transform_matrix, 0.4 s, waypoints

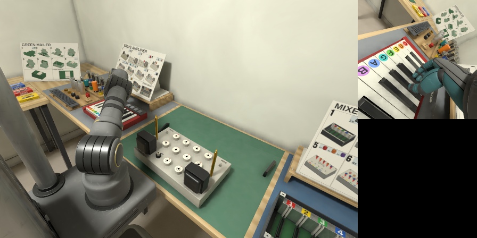R 395 514 66, 0 -10 -99, 0 99 -10, 18, tips 13 24 104, 18 54 105, 3 54 105. Base. Camera -90 -382 610, 66 51 -56, 64 -77 5
matrix: -1.000 -0.005 0.002 0.395 -0.005 0.995 -0.101 0.514 -0.001 -0.101 -0.995 0.066; gripper: 0.018; thumb: 0.013 0.024 0.104; index: 0.018 0.054 0.105; middle: 0.003 0.054 0.105
base: 0.000 0.000 0.000

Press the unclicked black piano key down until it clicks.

matrix: -1.000 -0.002 0.000 0.394 -0.002 0.994 -0.106 0.514 0.000 -0.106 -0.994 0.058; thumb: 0.012 0.024 0.104; index: 0.018 0.055 0.105; middle: 0.003 0.055 0.106
